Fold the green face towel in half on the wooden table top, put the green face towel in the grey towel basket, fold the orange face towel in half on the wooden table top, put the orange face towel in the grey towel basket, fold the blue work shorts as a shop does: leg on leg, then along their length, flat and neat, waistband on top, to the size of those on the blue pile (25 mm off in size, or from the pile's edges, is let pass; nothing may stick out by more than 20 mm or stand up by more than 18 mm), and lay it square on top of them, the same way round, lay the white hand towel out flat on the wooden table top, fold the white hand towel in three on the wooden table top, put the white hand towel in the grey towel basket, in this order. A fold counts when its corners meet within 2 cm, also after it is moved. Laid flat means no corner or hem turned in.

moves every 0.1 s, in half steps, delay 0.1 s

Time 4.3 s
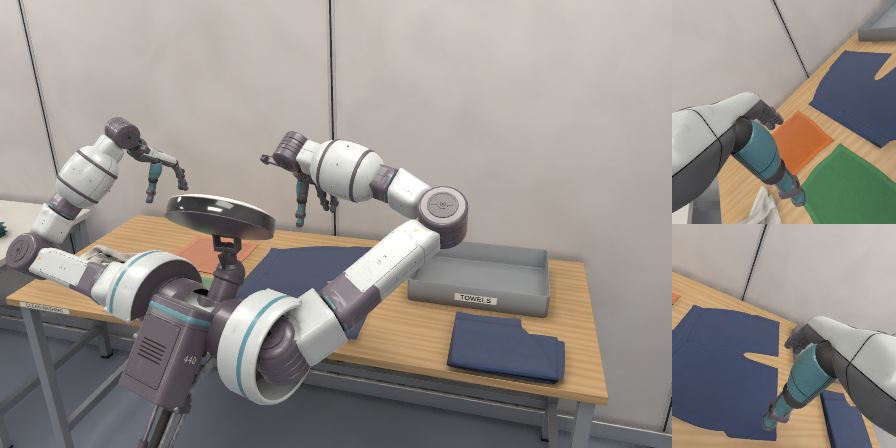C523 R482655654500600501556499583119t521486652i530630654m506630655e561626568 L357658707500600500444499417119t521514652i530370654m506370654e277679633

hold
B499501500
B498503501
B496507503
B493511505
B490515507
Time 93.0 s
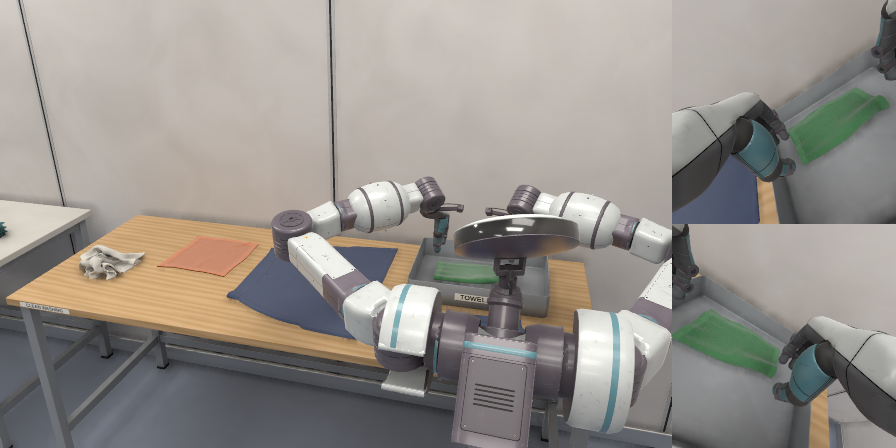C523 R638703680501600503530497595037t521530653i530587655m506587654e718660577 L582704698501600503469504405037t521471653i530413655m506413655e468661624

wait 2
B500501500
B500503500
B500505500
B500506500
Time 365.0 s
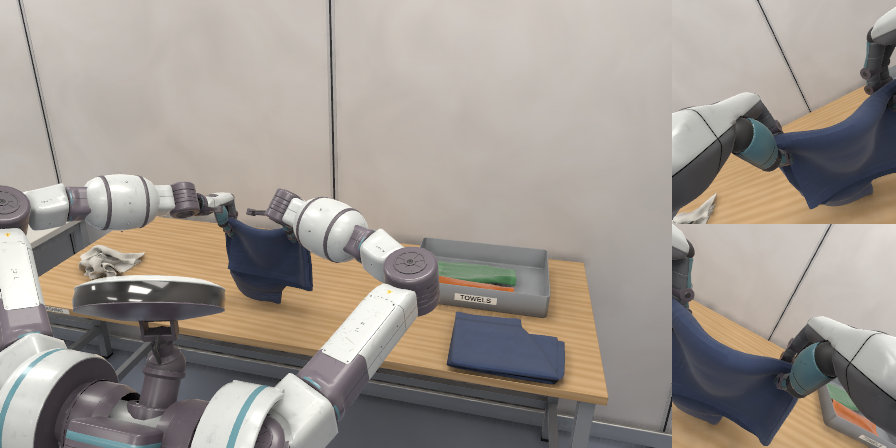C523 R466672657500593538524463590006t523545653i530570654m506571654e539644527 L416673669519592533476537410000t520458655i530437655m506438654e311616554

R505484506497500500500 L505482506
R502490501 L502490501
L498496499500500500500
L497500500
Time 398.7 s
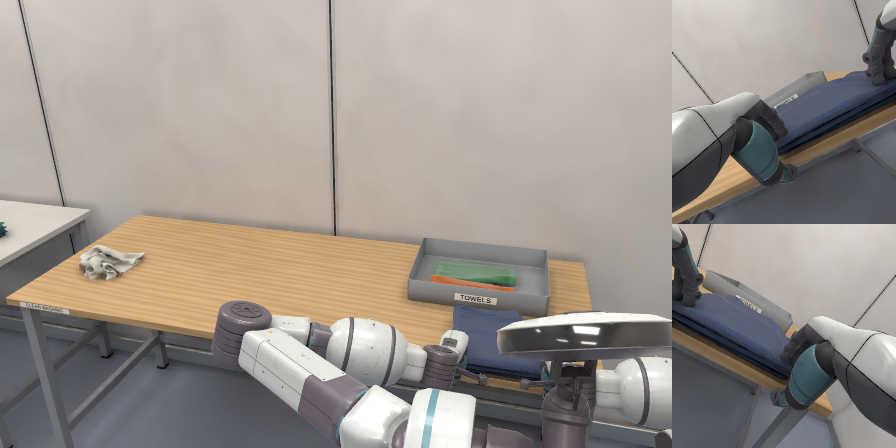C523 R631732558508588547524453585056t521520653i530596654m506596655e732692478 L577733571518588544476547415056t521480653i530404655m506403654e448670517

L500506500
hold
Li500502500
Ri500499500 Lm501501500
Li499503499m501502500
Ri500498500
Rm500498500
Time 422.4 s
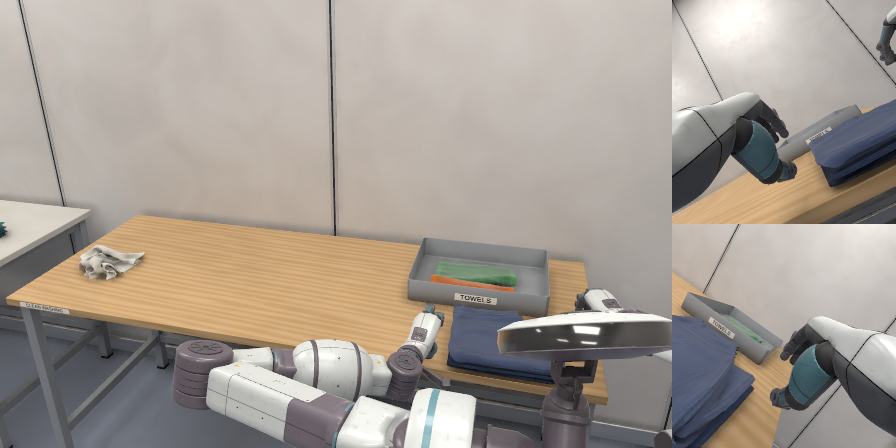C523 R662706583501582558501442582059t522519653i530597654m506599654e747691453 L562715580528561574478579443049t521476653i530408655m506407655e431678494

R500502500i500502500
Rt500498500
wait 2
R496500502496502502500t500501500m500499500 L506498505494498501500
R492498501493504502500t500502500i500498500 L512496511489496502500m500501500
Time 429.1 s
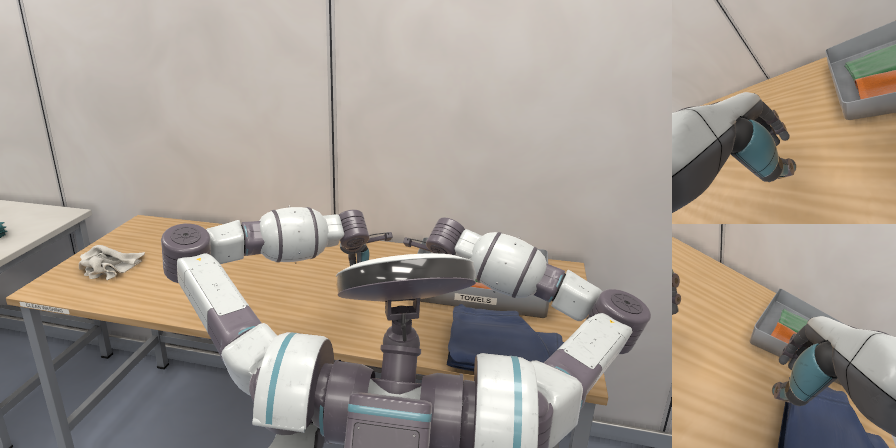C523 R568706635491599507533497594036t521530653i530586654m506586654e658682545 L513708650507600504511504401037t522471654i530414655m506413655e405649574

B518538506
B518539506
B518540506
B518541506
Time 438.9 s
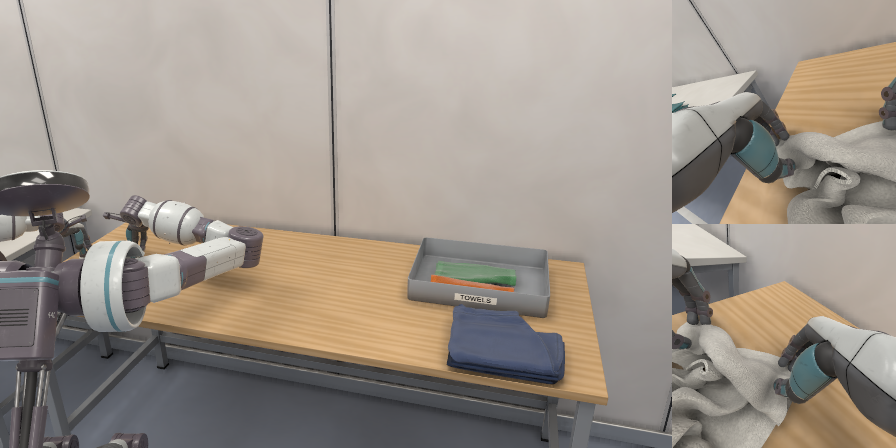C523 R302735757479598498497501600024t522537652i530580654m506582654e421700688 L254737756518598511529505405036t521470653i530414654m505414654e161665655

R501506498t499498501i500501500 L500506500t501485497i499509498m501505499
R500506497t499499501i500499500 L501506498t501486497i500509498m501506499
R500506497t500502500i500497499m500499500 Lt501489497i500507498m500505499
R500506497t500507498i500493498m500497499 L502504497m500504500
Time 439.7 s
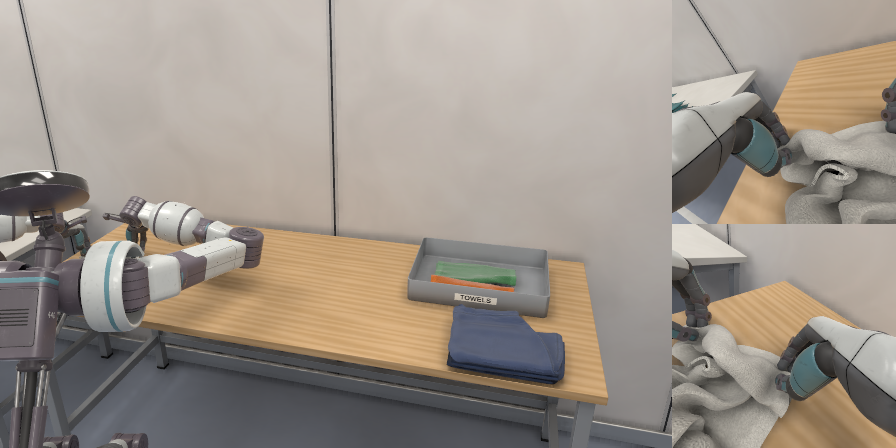C523 R302735756479598498497501600007t523547650i530571652m506578653e421700687 L254738755518598511529506405007t523452650i530427652m506423652e161665655

R500506497m500497500 L501504498m500503500
Rt500505499 L501504496t500496499i500504499m500503500
R501504498t500505499i500496499m500498500
R501504496t500505499i500495499m500498500 L501504496t500496499i500504499m500502500
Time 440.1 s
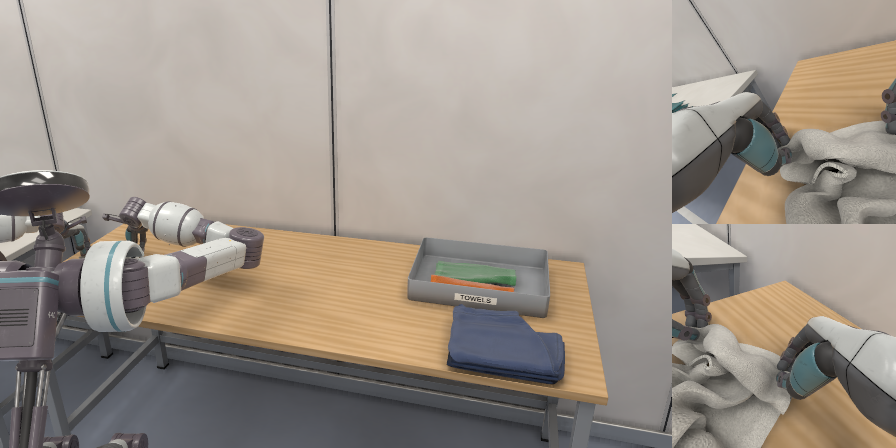C523 R302736756479598498497501600003t523550650i530571652m506575653e421700687 L255738755518598511529506405004t523451650i530428652m506426652e161665654

Rt500506499i500494499m500497500 Lt500495499i500505499
R501506496t500506498 L502504497m500502500
Ri500493498m500497499
R501506496t500507498i500492498m500497499 L501504496t499494498i500506498m500502500
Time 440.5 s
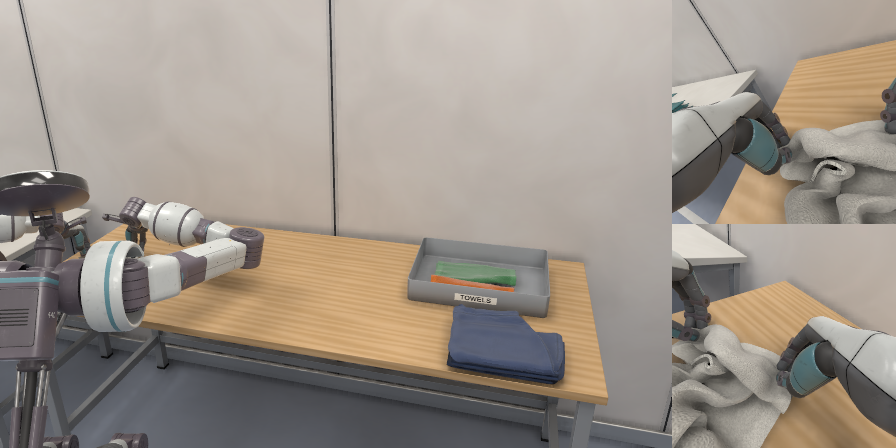C523 R302736755479598498497501600001t523551650i530571653m506573653e421700687 L255738754518598512529506405002t523450650i530428653m506427652e161665654

R501506496 L501504496
R501506496
R501506496t500508497i499492497m500497499 L501504498
L501504498
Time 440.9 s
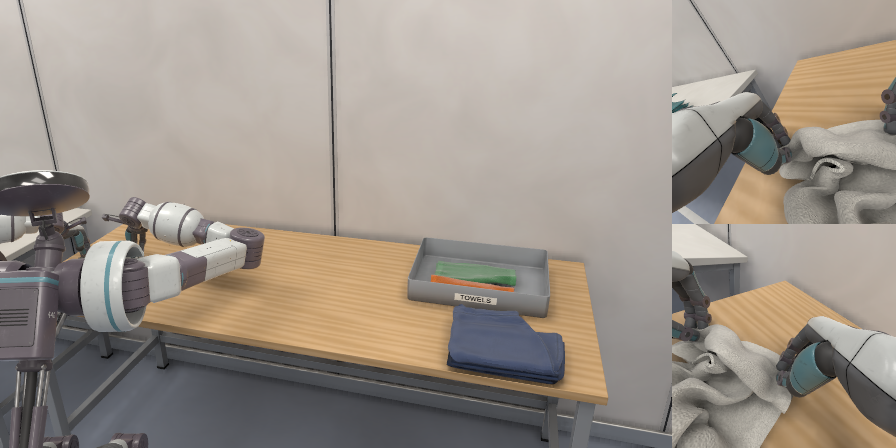C523 R302736754479598498497501600000t523551651i530570654m506572653e422700687 L255738753518598512529506405001t523450650i530428653m506429652e161665654

hold
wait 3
R501502498 L500500500
R501498498 L500496500
R500490500 L500488500t500494498
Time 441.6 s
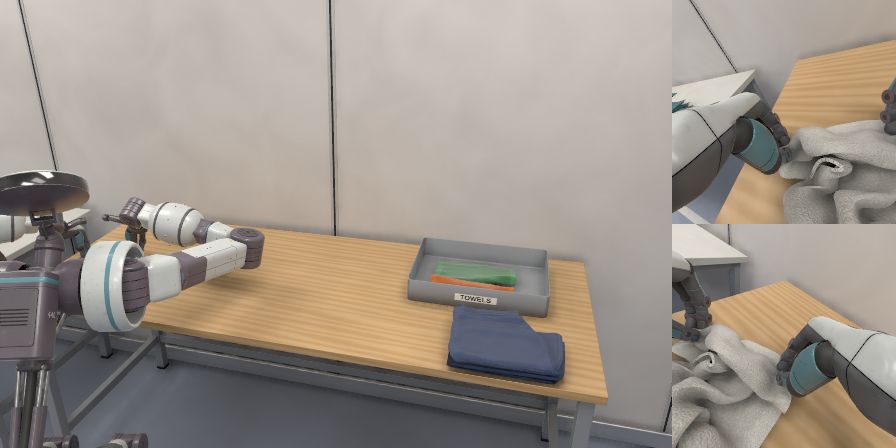C523 R302735754479598498497501600000t523551651i530570654m506571653e422700687 L255738753518598511529506405001t523450650i530428653m506429652e161665654

R500484500m500498500 L500482500m500501500
R500480500e499484504 L500478500
R501478498 L500478500i499507498
R502478501i500491497 L500478500
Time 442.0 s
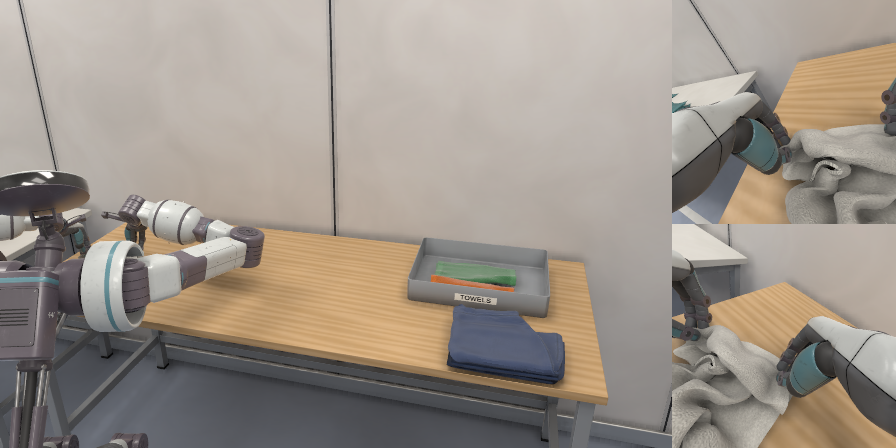C523 R302733754479598498497501600000t523551651i530570654m506570653e422699687 L255735753518598511529506405001t523450650i530428653m506429652e161664654

R502478501m500498499 L500478500t500493498
R502480501 L499480502m500501500
R501480498 L499480502
R503480500 L498478499i500507498m500502500e498498496
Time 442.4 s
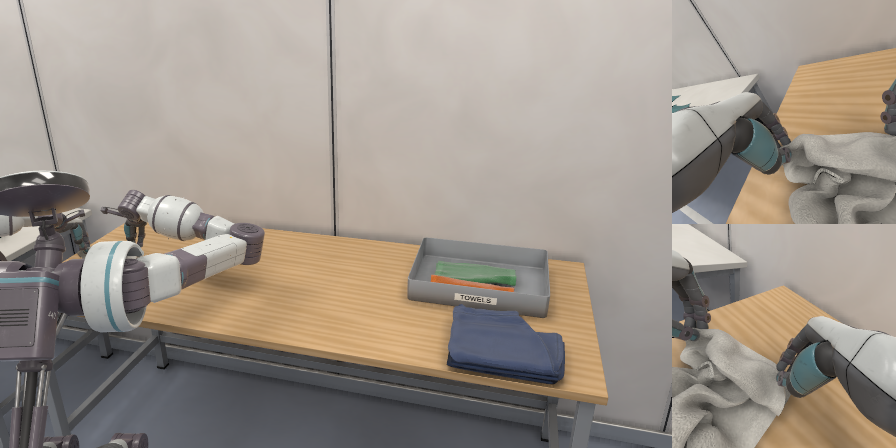C523 R302728754479598498497501600000t523550651i530570654m506570653e422696688 L255730753518598511529506405001t523450651i529429653m506429652e160662653

R503480500 L498478499
R502478501 L500478500t500492498
R503480500 L499480502i500508498
R503482500 L500480500
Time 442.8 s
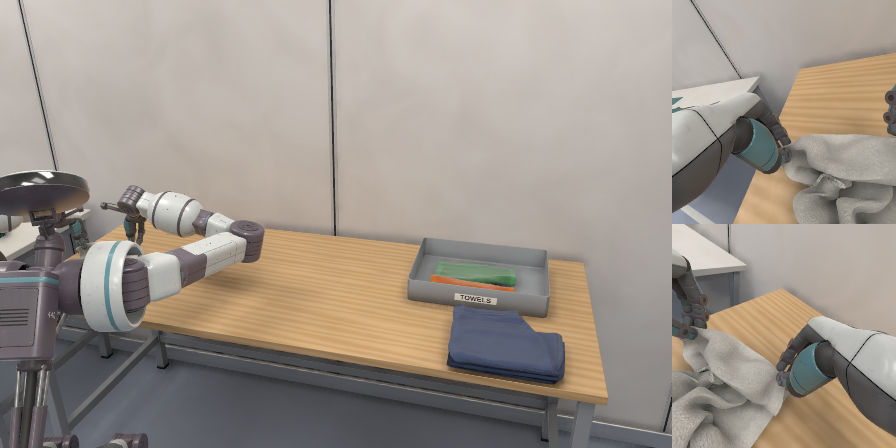C523 R303724754479598498497501600000t523550651i530570654m506570653e422694688 L255726753518598511529506405000t523450651i529429653m506431652e160660652

R503484500 L500484500t500491497i500509497m500502500
R502488501 L500486500i500509497
R502492501 L499492502
L499496502i500509497m500502499
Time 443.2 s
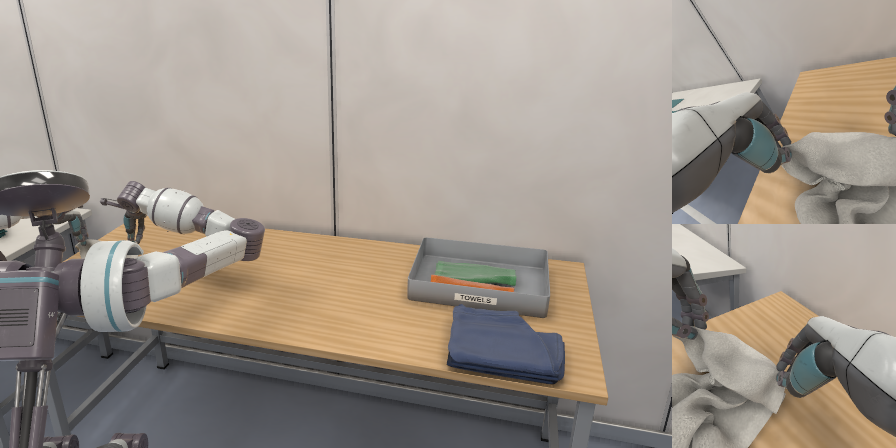C523 R303720754479598498497501600000t523550651i530570654m506570653e422693688 L255722753518598511529506405000t523450651i529429654m506431653e160659652

L500498500t500490497
hold
hold
R501490498 L498492499500502500500i500510497m500502500
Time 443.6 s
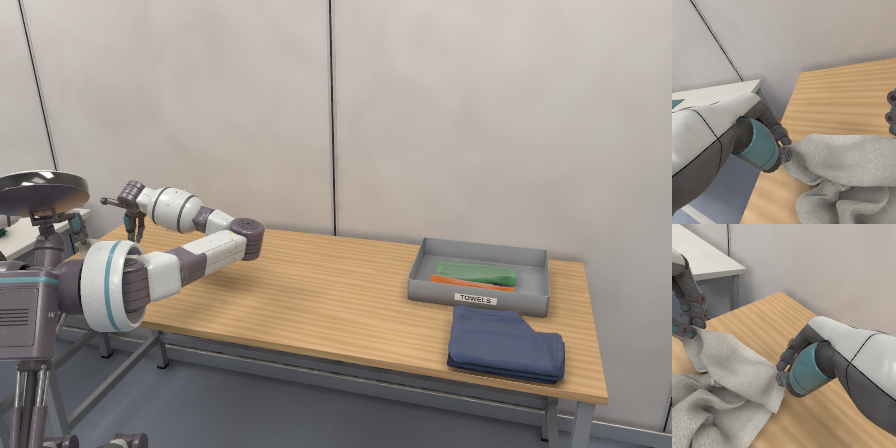C523 R303720754479598498497501600000t523550651i530570654m506570653e422693688 L255721753518598511529505405000t523450651i530429654m506432653e160658652

R502480497503500500500e504484501 L498480496500506500500
R504466495506500499500e504478501 L496464495502508501500t500490496
R504458495506502499500e504478501 L496456492503510502500t500489496m500503499
R504452495507502500500e503478500 L496450492504512501500i499510497
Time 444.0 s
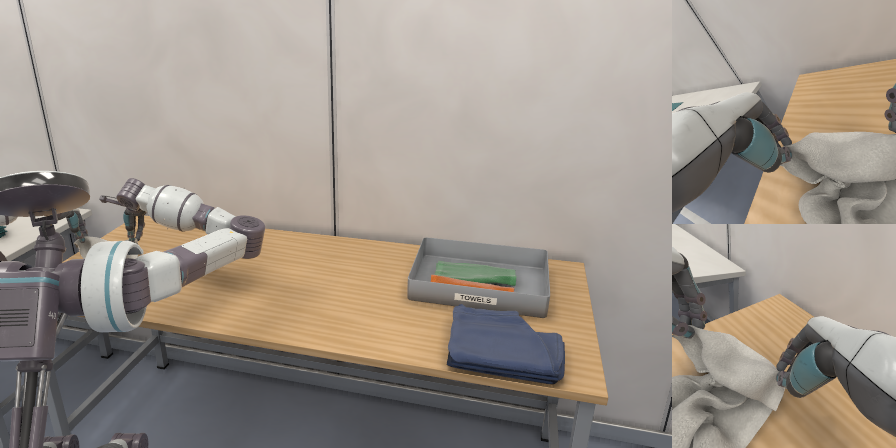C523 R304716753480598500497500600000t523550651i530570654m506570653e423690688 L254718753518598511526506404000t523450652i530430654m506432653e159657650

R505454494507502500500e503478500 L494454491504512501500
R505452494506502499500e502478501 L494454491503510500500
R505454494506502499500e502478501 L497452490502510501500t501488496
R503452492507500500500e503476500 L499452492502512501500i500510496
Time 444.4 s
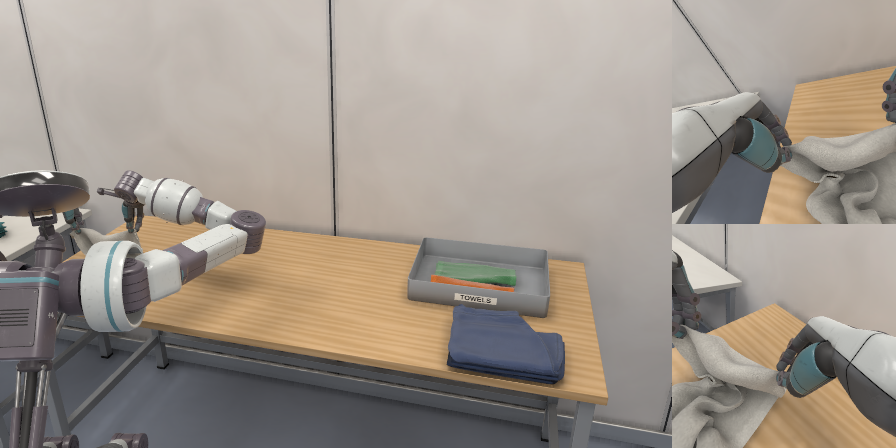C523 R305706752480598505499495600000t523550651i530570654m506570653e423686688 L253708751519597512518509402000t522451652i530430654m506433653e157655646

R503454492508500499500 L498452493504512501500
R504454491507502498500 L496452492504512501500
R503454492506502499500 L497452490503510502500
R505452494506502499500 L497452490503508502500
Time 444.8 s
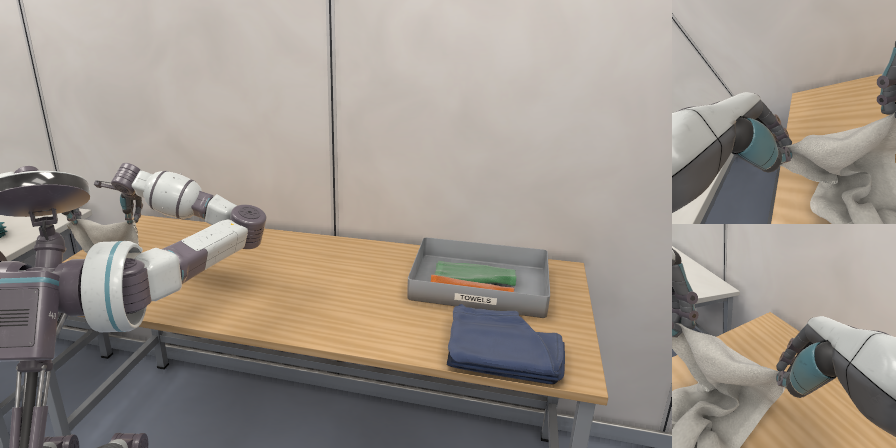C523 R306697751480598510499489599000t523551651i530570654m506570653e424681688 L253698749519597513510511401000t523451652i530430654m506433653e155652642

R506454492506502499500 L497454490504506501500e495496489
R504452491507502498500 L497452490504504501500
R503454492 L497454490506502502500
R503454492504502498500e500470500 L500452490506502502500
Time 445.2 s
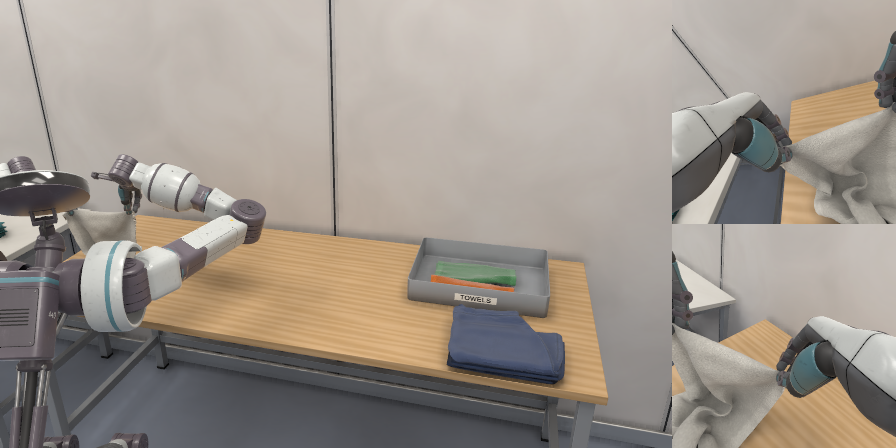C523 R307687750481597515501485599000t523551651i530570654m506570653e424676688 L252688747518597515505514401000t523451652i530430654m506433653e154650639

R504452491505502496500 L503454490506504502500t500488496
R504452491505502496500 L503452490m500502499
R504452491505500496500 L500452490503504502500
R504454491506500499500 L500452490506504502500
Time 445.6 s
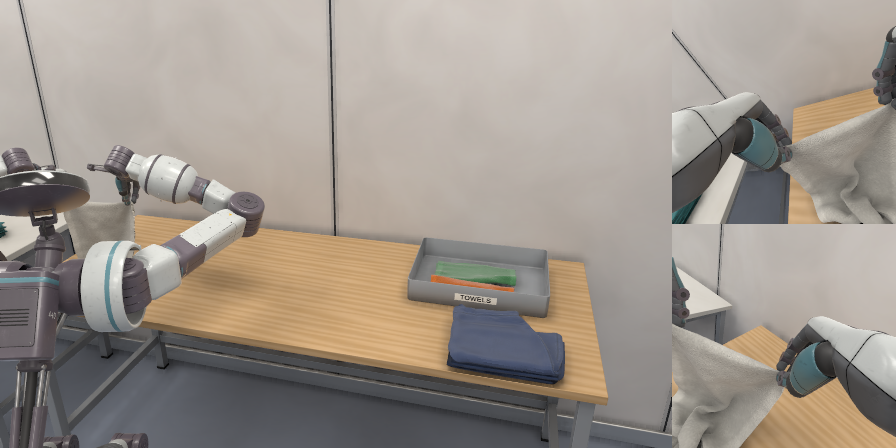C523 R307677748483597518502482598000t523551651i530570654m506570653e423670689 L252678745517597519503518402000t523450652i530430654m506433653e154647637

R505452489506502499500 L501454488506504502500
R505454489506502499500e497468498 L501454488506502502500e501492496
R503452490505502496500e500466497 L501452488506502502500
R504452488505502496500e497468498 L503454490506504502500t500488496
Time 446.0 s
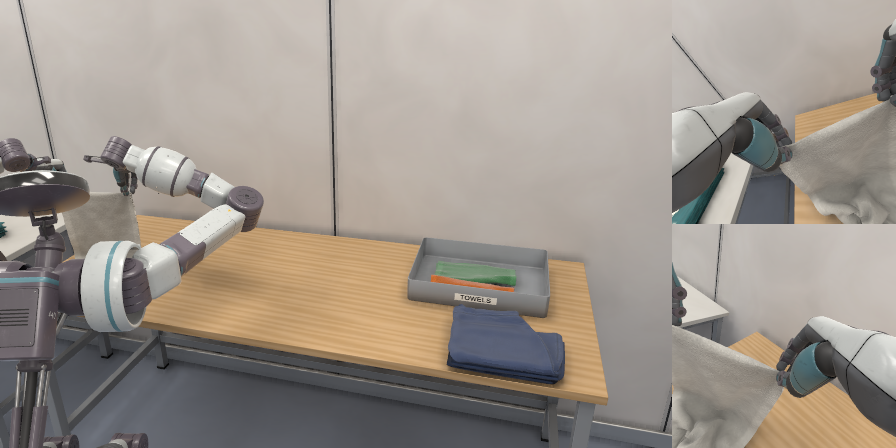C523 R308668746484596522502478598000t523551651i530570654m506570653e422665688 L252669744516596522501522402000t523450652i530430654m506433653e154644635

R504454488504502498500e497472498 L503454490
R504456491506502499500 L501456491503502502500
R504464491504502498500 L501462491503502502500
R503472492504500498500 L502472494504502501500m500503499
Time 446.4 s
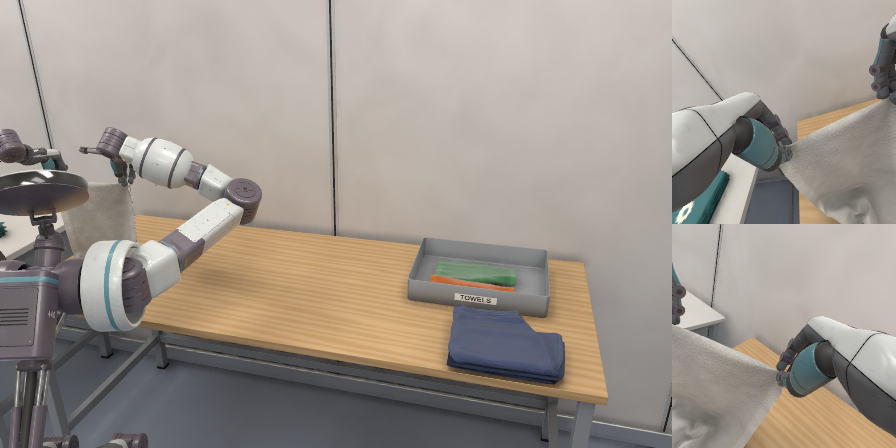C523 R309658744486596525503475597000t523551651i530570654m506570653e422659688 L253660742516596525499525403000t523450652i530430655m506433653e154641634

R501480496 L501482496503502500500
L500490497
L500496500i499511496
hold
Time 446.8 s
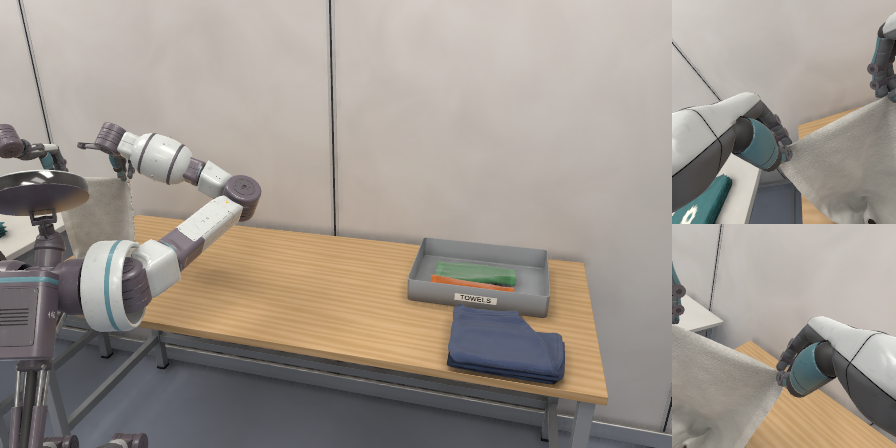C523 R310653742487595528503472596000t523551651i530570654m506570653e421657688 L253654740515595527497527404000t523450652i530430655m506434653e154640633

hold
hold
hold
hold
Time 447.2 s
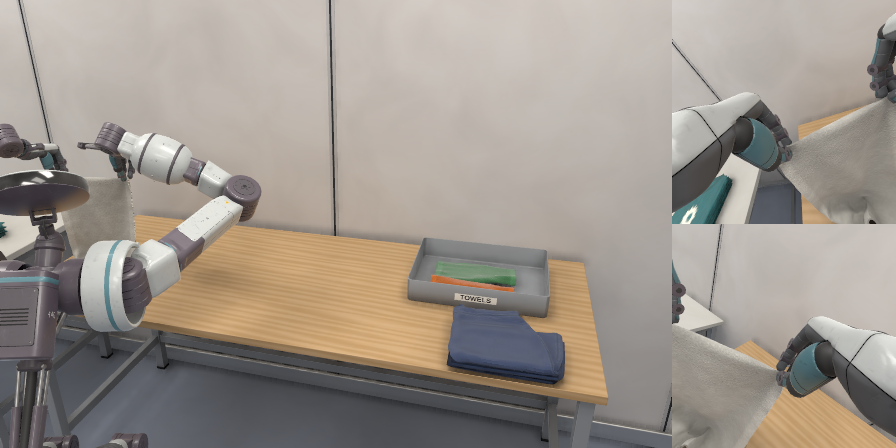C523 R310653743487595528503473596000t523551651i530570654m506570653e421657688 L253654741515595527497527404000t523450652i530430655m506434653e154640633

hold
hold
hold
hold
hold
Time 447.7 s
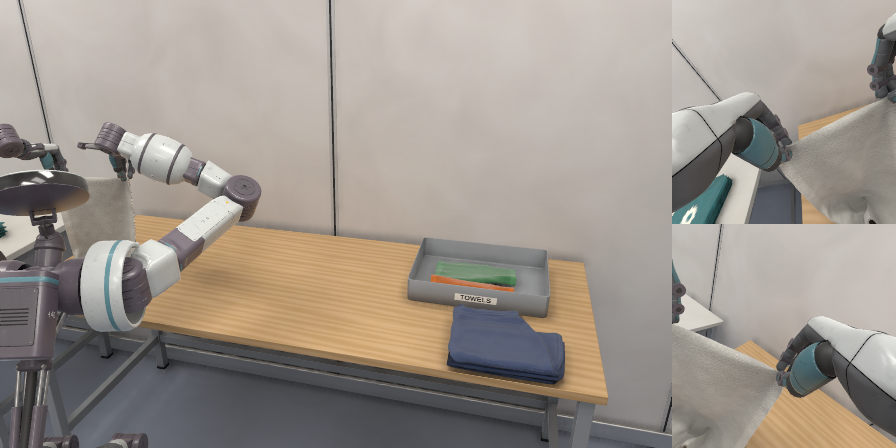C523 R310653743487595528503473596000t523551651i530570654m506570653e421657688 L253654741515595527497527404000t523450652i530430655m506434653e154640633

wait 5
R500498500
R501490498 L500492497502500501500
R504480495503502500500 L501480496
R503468492 L503468492504500501500
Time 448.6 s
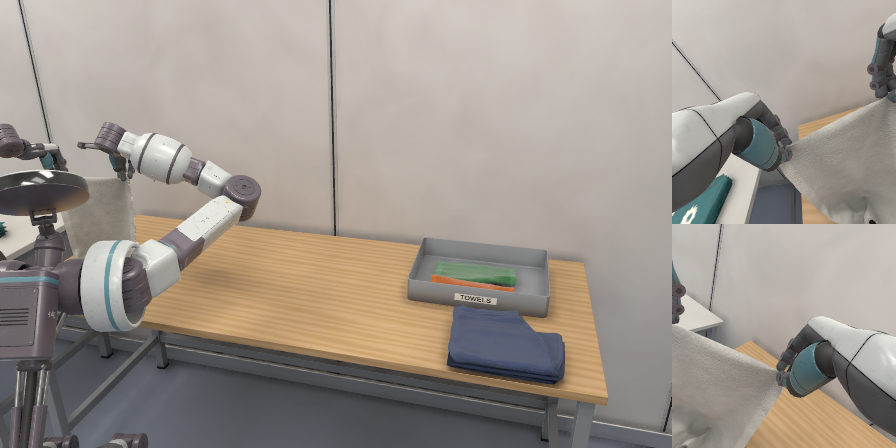C523 R310652743487595528503473596000t523551651i530570654m506570653e421656688 L253654740515595527497528404000t523450652i530430655m506434653e154640633

R503460490506500499500 L505460489504500501500e504490498
R503456490506500499500e500472493 L504456488504500501500e504490498
R503456490506500499500 L503456490504500501500e504490498
R504452491506500499500 L503454490507500500500e504486495
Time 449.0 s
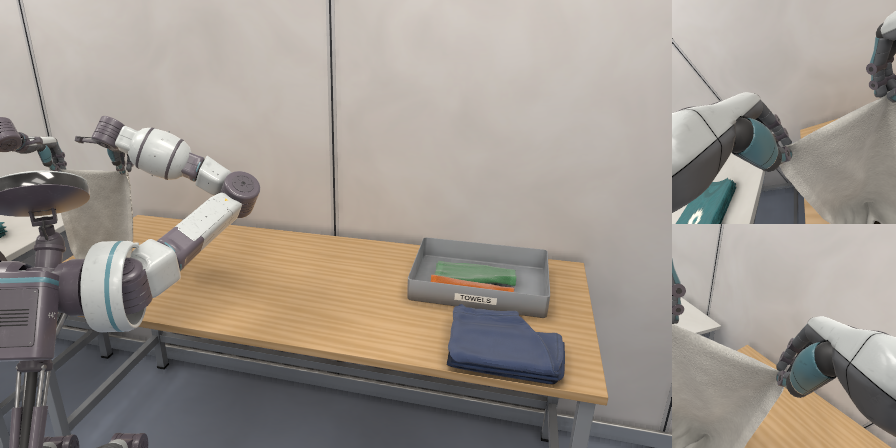C523 R310645741487594531503469595000t523551651i530570654m506570653e420653687 L254646739514595529497530405000t523450652i530430655m506434653e155637633

R504456488506500499500 L504456488e502486494
R505456489506500499500 L505456489506500499500e505484496
R504458491506500499500 L504456491504500501500e506486499
R503456492 L504456491504500501500
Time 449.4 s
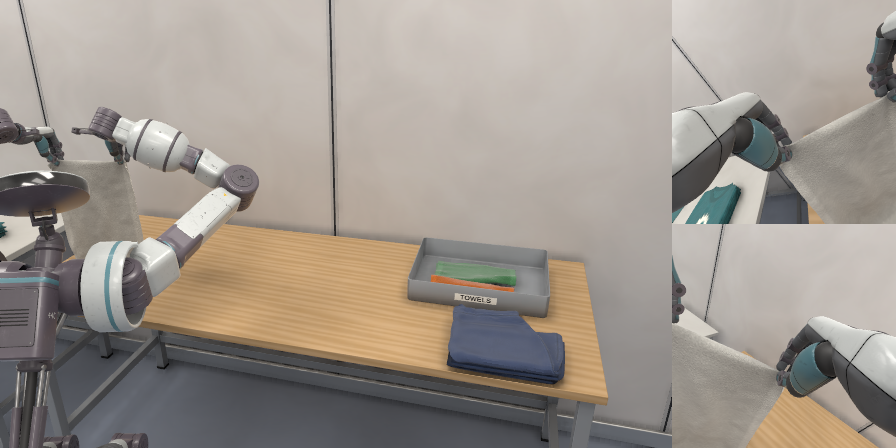C523 R311636739488593534503466594000t523551651i530570654m506570653e420647686 L255637737514593533497534406000t523450652i530429655m506434653e156634632

R503456490504500498500 L505456489504500501500
R503456490506500499500 L505456489507500500500
R503456490506500499500 L503456490
R504460491506500499500 L503460490504500501500
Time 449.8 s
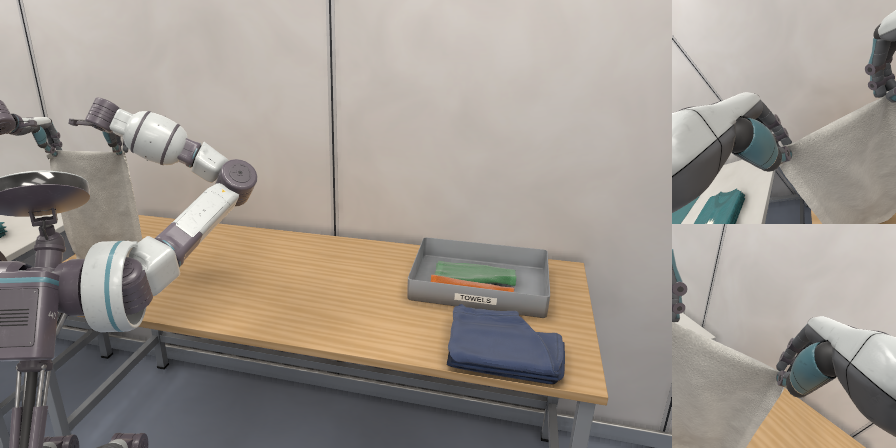C523 R312626737489592537503463593000t523551650i530570654m506570653e419642685 L256628735514592537496537407000t523450652i530429655m506434653e157631631

R503468492 L503466492504500501500
R502476494503502500500 L504476495
R501482496 L502482497503498500500e502498504
R501490498503500500500 Lt500488496
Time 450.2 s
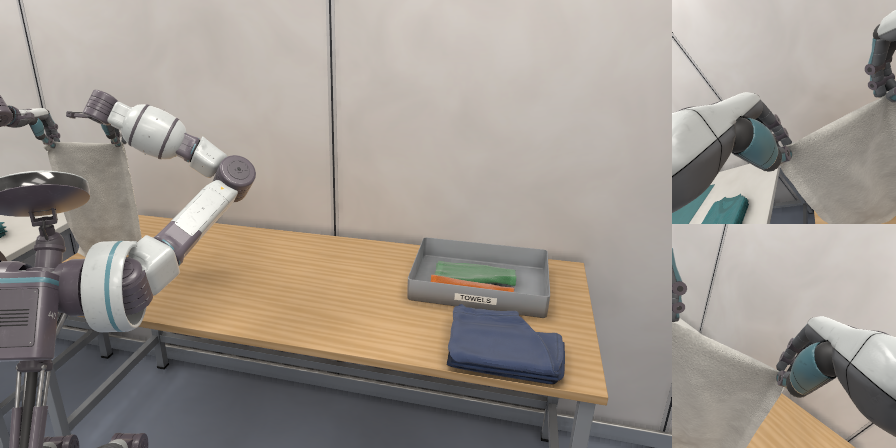C523 R312619735489591540503460592000t523551650i530570654m506570653e418639684 L257620733514591539496540408000t523450652i530429655m506434653e158628630

L500498500
hold
R500500500 L500498500i499512496
hold
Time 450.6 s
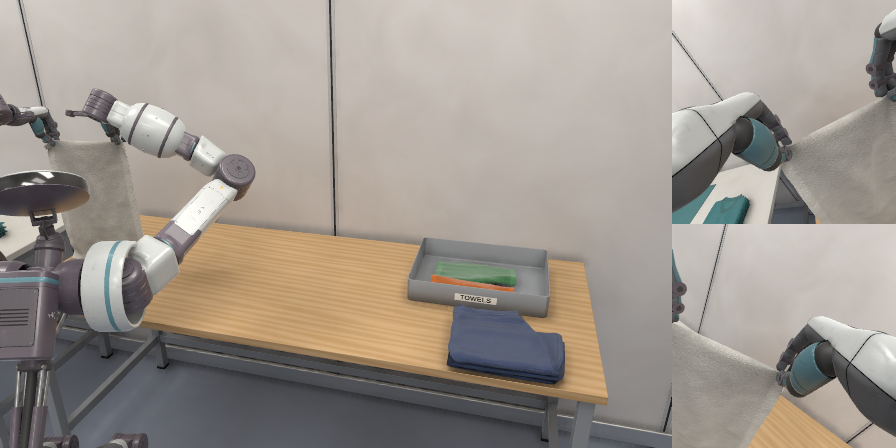C523 R313618735489591541503459591000t523551650i530570654m506570653e418638684 L257619733513591540497541409000t523450652i530429655m506433653e158628631

hold
hold
Lm500503499
hold
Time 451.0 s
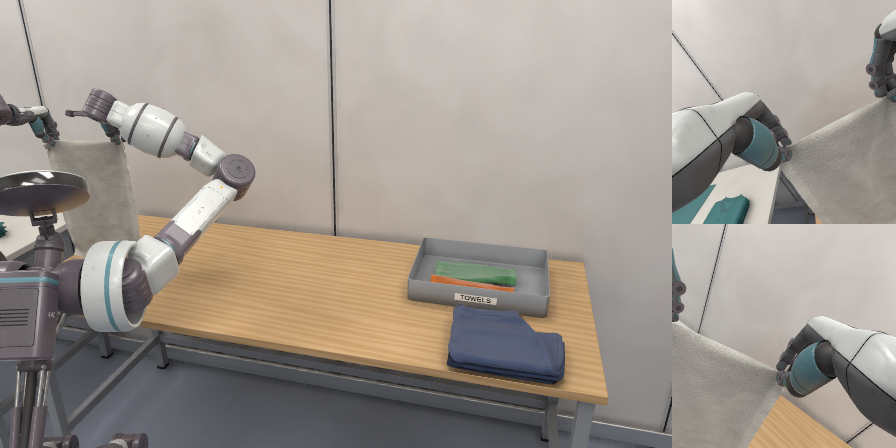C523 R312618735489591541503459591000t523551650i530570654m506570653e418638684 L257619733513591540497541409000t523450652i529429655m506434653e158628631

hold
Lt500487496
Li500512496
hold
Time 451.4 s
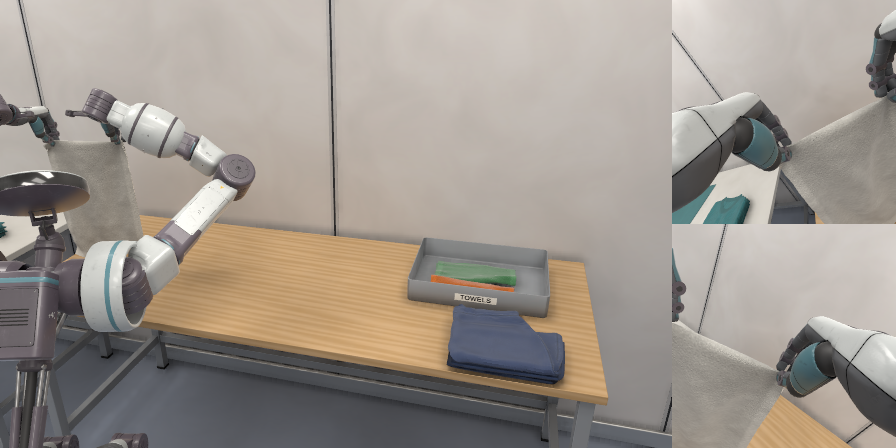C523 R312618735489591541503459591000t523551650i530570654m506570653e418638684 L257619733513591540497541409000t523450652i529429655m506434653e158628631

Li500513495m500504498
Lt500487495i500514495
hold
hold
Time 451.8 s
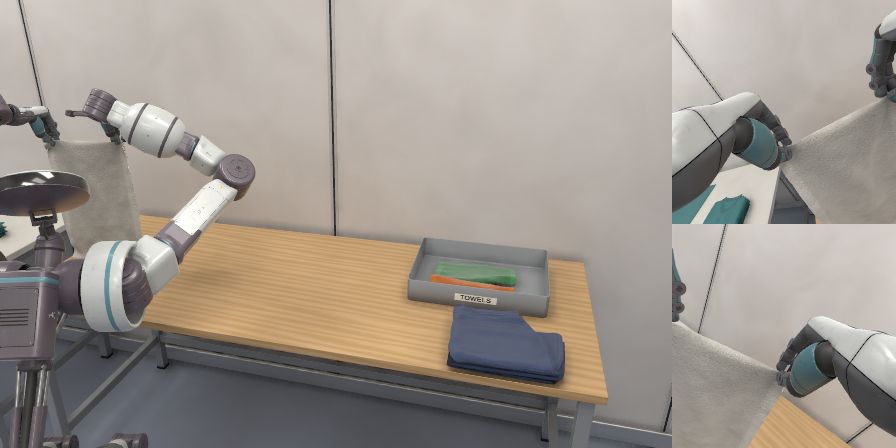C523 R312618735489591541503459591000t523551650i530570654m506570653e418638684 L257619733513591540497541409000t523449652i530429655m505434653e158628631

hold
Lt500486495m501503499
hold
hold
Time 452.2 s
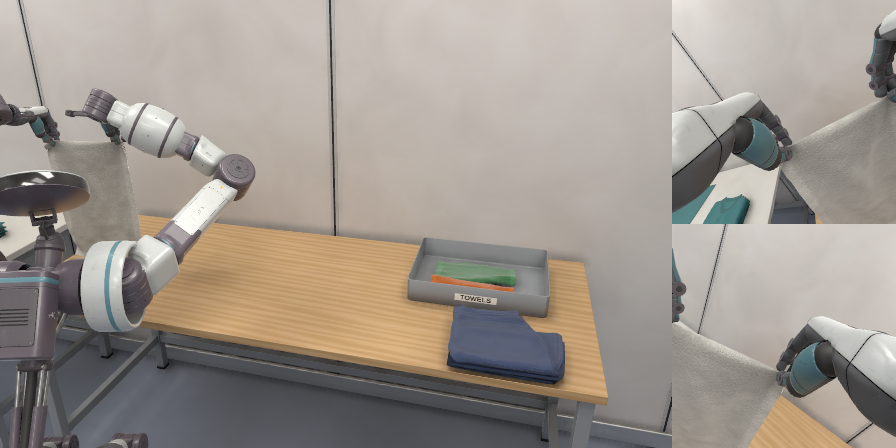C523 R312618735489591541503459591000t523551650i530570654m506570653e418638684 L257619733513591540497541409000t523450652i530430655m505434653e158628631

hold
hold
hold
hold
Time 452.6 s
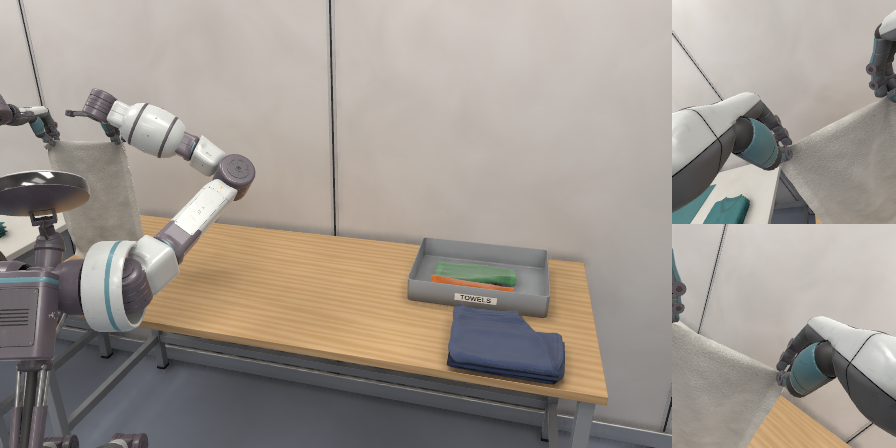C523 R312618735489591541503459591000t523551650i530570654m506570653e418638684 L257619733513591540497541409000t523450653i531430655m506434653e158628631

hold
hold
hold
hold
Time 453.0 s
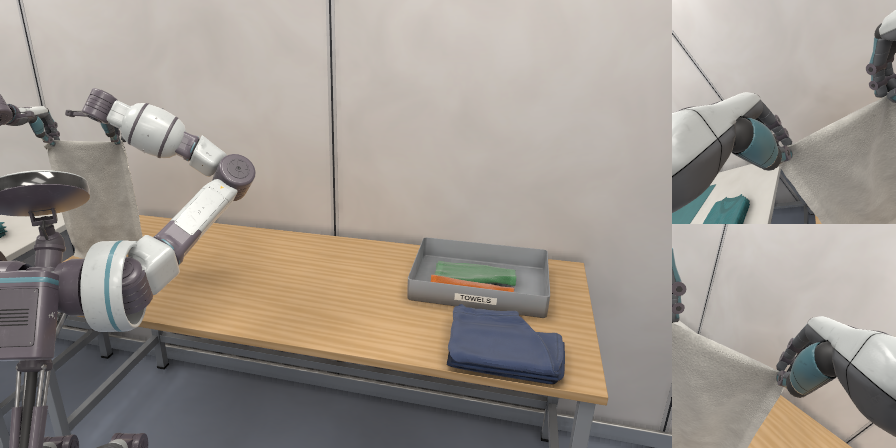C523 R312618735489591541503459591000t523551650i530570654m506570653e418638684 L257619733513591540497541409000t523450653i531430655m506434653e158628631

hold
hold
hold
hold
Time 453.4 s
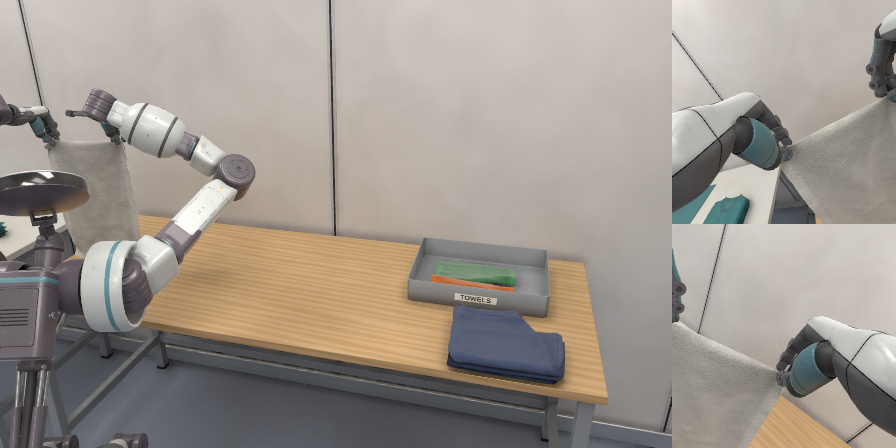C523 R312618735489591541503459591000t523551650i530570654m506570653e418638684 L257619733513591540497541409000t523450653i531430655m506434653e158628631

hold
hold
hold
hold
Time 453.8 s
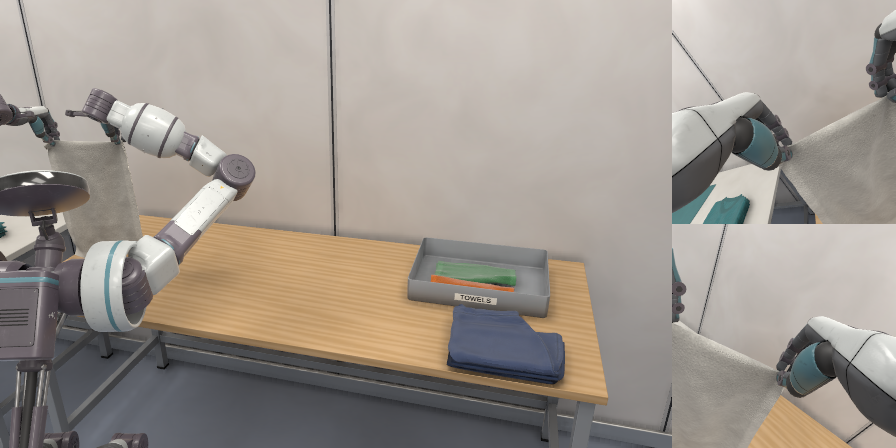C523 R312618735489591541503459591000t523551650i530570654m506570653e418638684 L257619733513591540497541409000t523450653i531430655m506434653e158628631

hold
hold
hold
B499497498
